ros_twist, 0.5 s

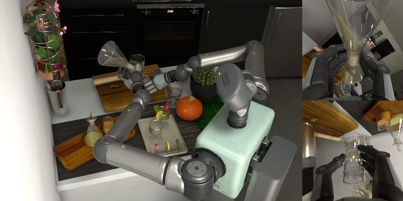R 647 -265 219, 81 25 -54, -28 96 2, 32, tips 0 -25 145, 23 21 146, 0 25 147, -23 21 146. L 692 -199 360, 80 -60 4, -43 -52 74, 29, tips 0 25 145, 23 -27 146, 0 -21 146, -23 -22 146. Base. Camera -203 923 1403, 42 -62 -66, -82 -57 2

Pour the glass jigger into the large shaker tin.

right_twist: {linear: {x: 0.000, y: 0.000, z: 0.000}, angular: {x: 0.00, y: 0.00, z: 0.00}}
right_gripper: {position: 0.017}
right_thumb: {thumb_x: 0.000, thumb_y: 0.000, thumb_z: 0.000}
right_index: {index_x: 0.000, index_y: 0.000, index_z: 0.000}
right_middle: {middle_x: 0.000, middle_y: 0.000, middle_z: 0.000}
right_ring: {ring_x: 0.000, ring_y: 0.000, ring_z: 0.000}
left_twist: {linear: {x: 0.000, y: 0.000, z: 0.000}, angular: {x: 0.00, y: 0.00, z: 0.00}}
left_gripper: {position: 0.014}
left_thumb: {thumb_x: 0.000, thumb_y: 0.000, thumb_z: 0.000}
left_index: {index_x: 0.000, index_y: 0.000, index_z: 0.000}
left_middle: {middle_x: 0.000, middle_y: 0.000, middle_z: 0.000}
left_ring: {ring_x: 0.000, ring_y: 0.000, ring_z: 0.000}
cmd_vel: {linear: {x: 0.000, y: 0.000}, angular: {z: 0.000}}
